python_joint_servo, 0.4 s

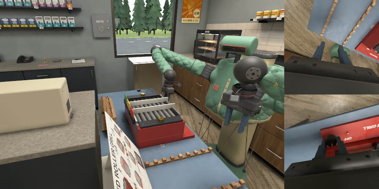R joints 114 45 -109 134 -83 77 87, 545 -113 80, 7 -1 -100, 1 100 -1, 31. L joints 114 81 -87 113 105 -113 -130, 582 536 281, 0 0 -100, 24 -97 0, 42. Torso joints 488. Base. Camera 1038 899 613, -25 -88 -40, -96 28 0
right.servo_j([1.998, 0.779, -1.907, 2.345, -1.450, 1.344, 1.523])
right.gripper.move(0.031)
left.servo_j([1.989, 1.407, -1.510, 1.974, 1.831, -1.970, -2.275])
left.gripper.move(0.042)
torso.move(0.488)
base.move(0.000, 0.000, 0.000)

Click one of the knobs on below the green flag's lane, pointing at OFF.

right.servo_j([1.975, 0.653, -1.873, 2.316, -1.443, 1.322, 1.622])
right.gripper.move(0.021)
left.servo_j([1.990, 1.406, -1.510, 1.977, 1.832, -1.971, -2.271])
